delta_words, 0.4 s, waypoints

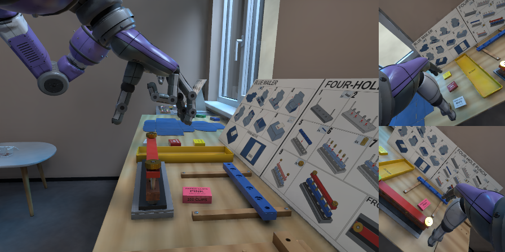R -59 63 403, 0 100 0, 95 0 31, 96, tips 15 -12 123, 24 105 124, 6 106 125, -10 40 66. L -158 3 835, 0 100 0, -99 0 -14, 96, tips 15 12 123, 24 -105 124, 6 -106 125, -10 -40 66. Base. Camera 247, 1 19 98, 100 -4 0

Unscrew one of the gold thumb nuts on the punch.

R right 0t500500500m500500500r500500500 L right 45 up 7 near 74 tipaway 1 cw 23 tipright 2t500500500i500500500m500500500r500500500 B500500500
